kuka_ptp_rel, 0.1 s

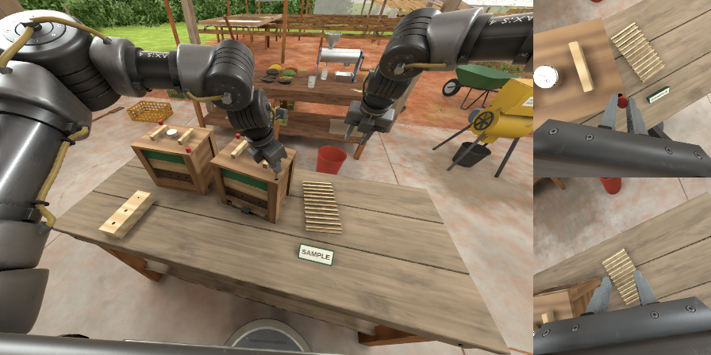R joints 126 24 -126 89 -65 14 -6, 647 -261 1160, 33 -6 -94, -36 -93 -6, 40. L joints 113 12 -99 103 -64 7 -47, 532 -2 1125, 23 -28 -93, -78 -62 0, 16. Torso joints 781. Base. Head 3 45. Camera 132 4 1479, 71 4 -71, 5 -100 0

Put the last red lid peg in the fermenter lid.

L: PTP_REL {A1 -0.17, A2 -0.19, A3 -0.10, A4 -0.31, A5 0.09, A6 -0.10, A7 -0.15}
L: GRIP(0.5)
